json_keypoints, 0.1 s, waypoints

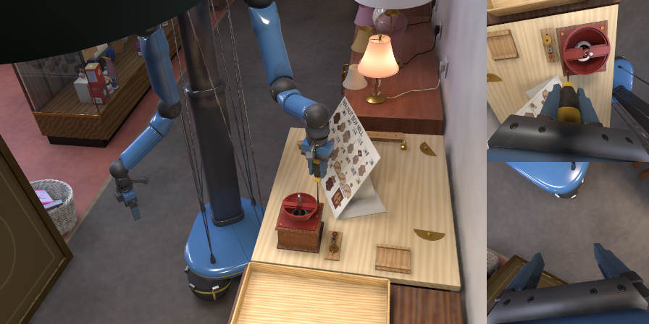R 131 -449 726, 0 0 -100, 98 22 0, 94. L 611 187 1059, 0 0 -100, -78 -62 0, 30. Base. Camera 1761 -362 2111, -76 20 -61, 33 94 -10
{"right": {"points": [131.4, -448.6, 846.1, 75.9, -461.6, 726.1, 187.1, -436.4, 726.1]}, "left": {"points": [610.5, 187.2, 1178.8, 591.5, 171.6, 1058.8, 630.7, 202.6, 1058.9]}, "base": [0.0, 0.0, 0.000]}

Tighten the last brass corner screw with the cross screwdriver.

{"right": {"points": [131.6, -448.9, 845.4, 76.0, -461.8, 725.4, 187.2, -436.7, 725.4]}, "left": {"points": [610.9, 187.3, 1172.2, 603.2, 181.4, 1052.2, 619.5, 193.0, 1052.2]}, "base": [0.4, 0.5, 0.001]}
